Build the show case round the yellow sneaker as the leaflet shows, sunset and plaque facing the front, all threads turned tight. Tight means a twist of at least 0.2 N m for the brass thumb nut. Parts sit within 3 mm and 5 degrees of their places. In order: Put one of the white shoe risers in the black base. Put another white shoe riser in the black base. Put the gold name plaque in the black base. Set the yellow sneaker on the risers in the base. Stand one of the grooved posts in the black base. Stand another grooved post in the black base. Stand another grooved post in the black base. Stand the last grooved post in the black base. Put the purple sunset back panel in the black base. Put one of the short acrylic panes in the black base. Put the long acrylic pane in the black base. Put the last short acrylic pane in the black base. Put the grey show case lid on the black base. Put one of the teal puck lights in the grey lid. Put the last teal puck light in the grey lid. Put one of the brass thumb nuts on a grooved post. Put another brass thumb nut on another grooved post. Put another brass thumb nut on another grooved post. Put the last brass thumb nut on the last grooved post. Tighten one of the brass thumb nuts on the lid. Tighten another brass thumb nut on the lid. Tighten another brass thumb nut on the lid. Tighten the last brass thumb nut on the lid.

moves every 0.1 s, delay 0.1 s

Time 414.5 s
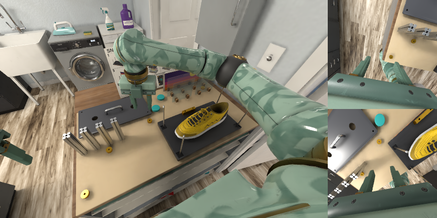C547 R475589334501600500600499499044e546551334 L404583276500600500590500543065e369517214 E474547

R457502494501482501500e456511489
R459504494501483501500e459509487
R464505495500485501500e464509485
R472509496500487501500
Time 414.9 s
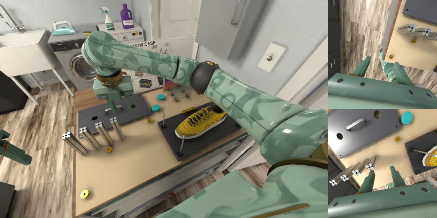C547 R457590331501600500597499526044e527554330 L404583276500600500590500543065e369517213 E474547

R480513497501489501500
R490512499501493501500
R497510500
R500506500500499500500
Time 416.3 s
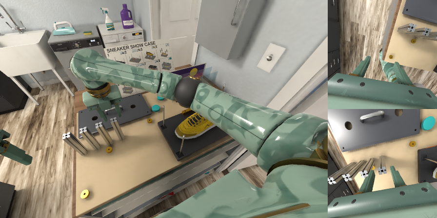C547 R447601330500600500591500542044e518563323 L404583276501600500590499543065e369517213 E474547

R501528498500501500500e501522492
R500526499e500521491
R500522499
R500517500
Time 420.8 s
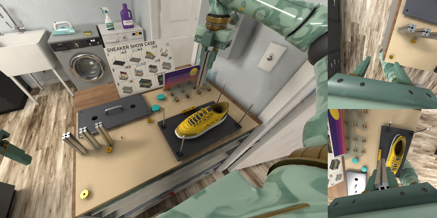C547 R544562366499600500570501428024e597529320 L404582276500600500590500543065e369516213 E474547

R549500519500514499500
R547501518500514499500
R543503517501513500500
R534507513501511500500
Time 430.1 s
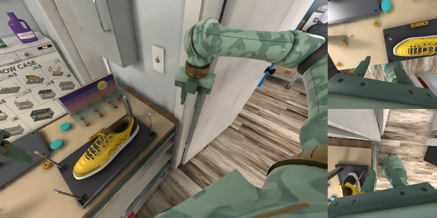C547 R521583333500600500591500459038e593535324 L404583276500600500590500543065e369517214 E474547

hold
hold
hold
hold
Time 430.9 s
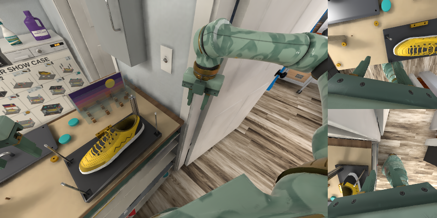C547 R531583330500600500587500450038e601535314 L408583285500600500594500534065e368517226 E480547

E607500
E594500
E563500
hold
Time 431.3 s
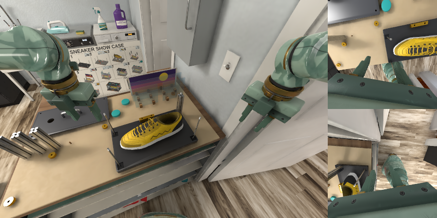C547 R569583307500600500558500419038e626535263 L439583317500600500600500492065e378517280 E504547

hold
hold
hold
hold
hold
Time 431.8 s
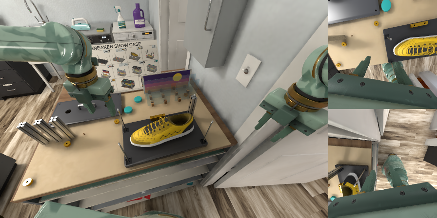C547 R574583302500600500552500415038e629535254 L446583321500600500599500484065e382517289 E509547

L496500500500502500478
L492500501500504500500
L485501502500508500500
L478503503500511500500
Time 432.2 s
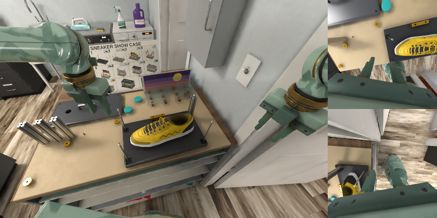C547 R574583302500600500552500415038e628535254 L442583322500600500597500477043e379519287 E509547

L471503504500514500500
L467503505500517500500
L466503505500518500500
L466504505500518501500
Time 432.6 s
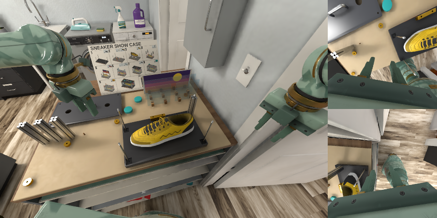C547 R574583302500600500552500415038e629535254 L431584324501600500591499458043e374524281 E509547

L466504505501518501500
L466504505501518500500
L466503505500518500500
L466503505500518501500
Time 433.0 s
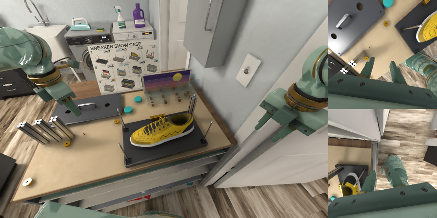C547 R574583302500600500552500415038e629535254 L416586326501600500576500435043e367531273 E509547

L466504505500518501500
L466504505500518501500
L466504505500518501500
L467505505500517500500
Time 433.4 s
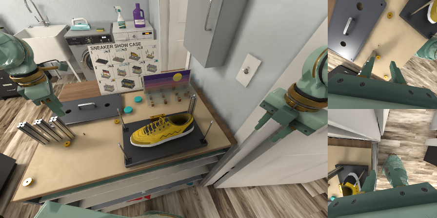C547 R574583302500600500552500415038e629535254 L399588329500600500552500415043e364536266 E509547

L469507504500516500500
L473509504501516501500
L479511503501513501500
L486512502500510501500
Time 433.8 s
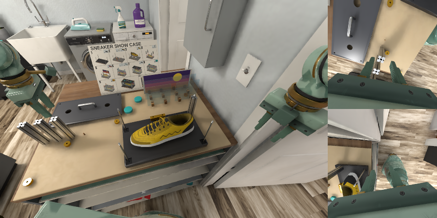C547 R574583302500600500552500415038e629535254 L387592331500600500532500405043e363538263 E509547

L493511501500507500500
L498509500500504500500
L500505500
L500502500
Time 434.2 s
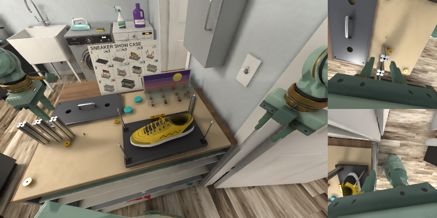C547 R574583302500600500552500415038e629535254 L385596331500600499525499403043e363539263 E509547

hold
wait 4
L501499499
hold
hold
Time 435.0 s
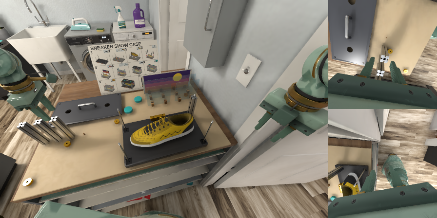C547 R574583302500600500552500415038e629535254 L385596331500600500525500403043e363539263 E509547

hold
L500504498
L501510497
L502518496500501500500
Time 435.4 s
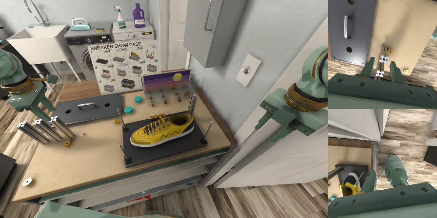C547 R574583302500600500552500415038e629535254 L386598331500600500525500403043e363539262 E509547

L502525496
L501528497
L500526498
L500521499
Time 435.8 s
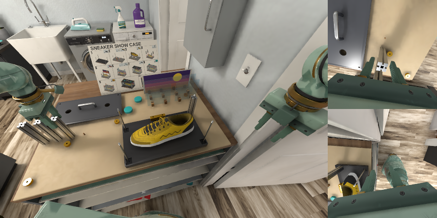C547 R574583302500600500552500415038e629535254 L386610330500600499524499403043e363540263 E509547

L500517500
L500511500
L500506500501500500460
L500501499501500500460
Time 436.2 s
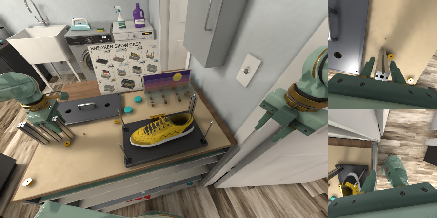C547 R574583302500600500552500415038e629535254 L386615330500600500524500403042e363541264 E509547

L500498499500500500460
L500498500500500500490
L500498500500500500490
L500499500500500500490
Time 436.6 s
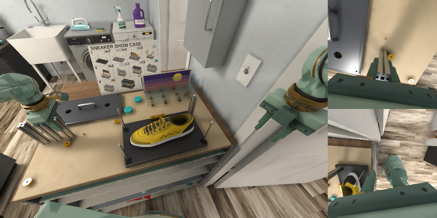C547 R574583302500600500552500415038e629535254 L386615330500600500524500403024e363541263 E509547

hold
L500499499
hold
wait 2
L500494500
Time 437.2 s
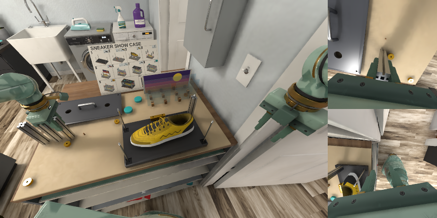C547 R574583302500600500552500415038e629535254 L386615330500600500524500403024e363541263 E509547

L501486500
L504475500
L508466500
L519461502
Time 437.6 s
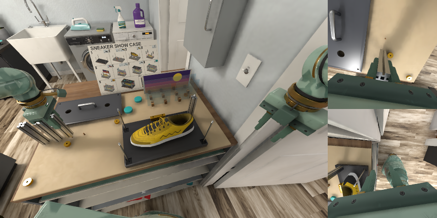C547 R575583302500600500552500415038e629535254 L387609330500600500524500403024e363541262 E509547

L530460503
L539464505
Re500500501 L544467505e510482524
L547470505
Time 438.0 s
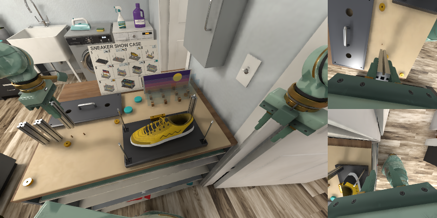C547 R574583302500600500552500415038e629535254 L398593331500600500524500403024e364537267 E509547

L547472505
L547474505500499499500
L547473505
L547473505
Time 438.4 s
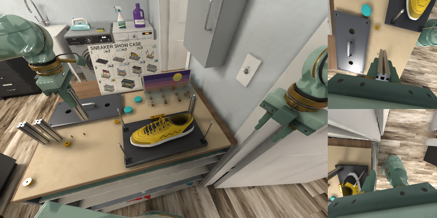C547 R574583302500600500552500415038e629535254 L419581333499600500525500403024e371528279 E509547

L547473505
L545475505
L542478505e529476521
L536487504
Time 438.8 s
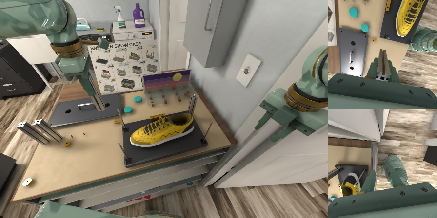C547 R574583302500600500552500415038e628535254 L439569335500600500525500403024e382518290 E509547

L528495503
L517504501
L506508501
L500507500
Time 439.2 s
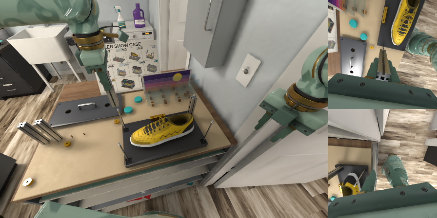C547 R574583302500600500552500415038e628535254 L451567337500600500525500403024e391513296 E509547

hold
L500500499
hold
hold
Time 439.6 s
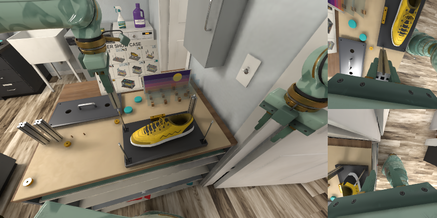C547 R574583302500600500552500415038e629535254 L451569337500600500525500403024e391514297 E509547

hold
L500501499500499500500
L500502497
L499503496
L499504498
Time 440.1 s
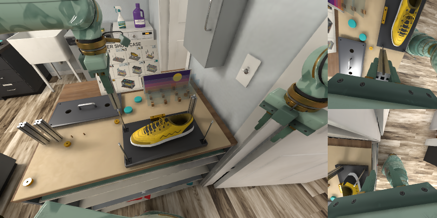C547 R574583302500600500552500415038e629535254 L452570337500600500526500403024e391514297 E509547

L500505499
L500504500
L500504500
L500504499
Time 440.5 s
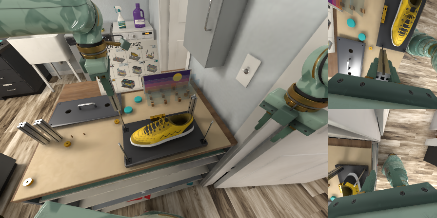C547 R574583302500600500552500415038e629535254 L451572336500600500526500403024e390515297 E509547

L500503499
hold
L500500499
hold
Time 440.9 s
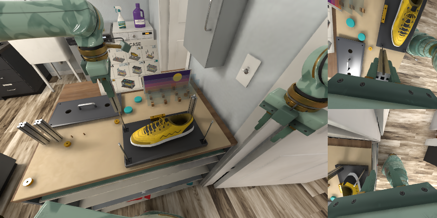C547 R574583302500600500552500415038e629535254 L451573336500600500526500403024e390516297 E509547

hold
L500504500
L500509500
L500518500
L500527499
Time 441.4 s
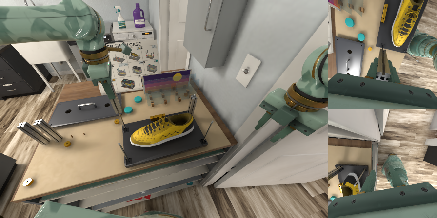C547 R574583302500600500552500415038e629535254 L451576336500600500526500403024e390517298 E509547

L500535500
L499540500
L499540499500500500500
L500537499
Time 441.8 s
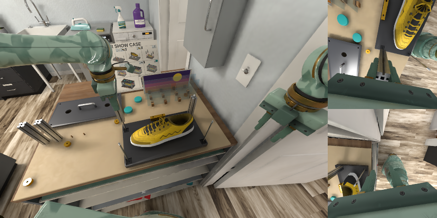C547 R574583302500600500552500415038e629535254 L451593336500600500526500403024e390525300 E509547

L500533499
L500529499
L500523499
L500518500
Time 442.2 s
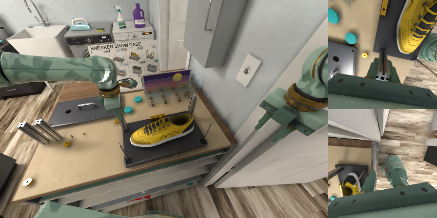C547 R574583302500600500552500415038e629535254 L451608336500600500526500403024e390534302 E509547

L500513500
L500509500
L499504499
hold
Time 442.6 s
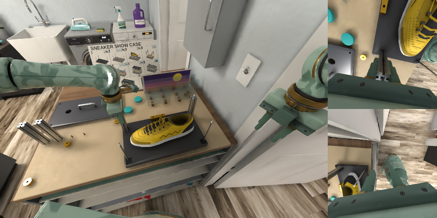C547 R574583302500600500552500415038e628535254 L452612336500600500526500403024e391536303 E509547

hold
L499501500
L499499500500500500514
hold
hold
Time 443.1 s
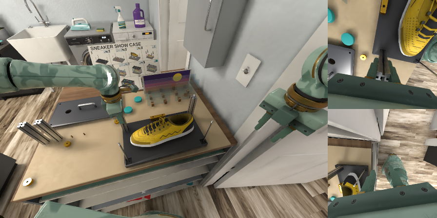C547 R574583302500600500552500415038e628535254 L451611336500600500526500403024e390536302 E509547

L500499499
L500498499
R497498498500498500500 L500494499
R492495495500496500500 L500488500e501491500
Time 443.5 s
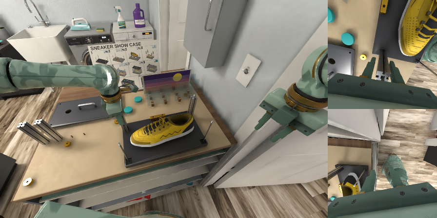C547 R574583302500600500552500415038e629535254 L451611336500600500526500403038e390536302 E509547

R485491490500493500500 L500477500
R479488486500489500500 L500466499
R473484483500486500500 L500457499
R469482481500484500500 L496453499499500500506
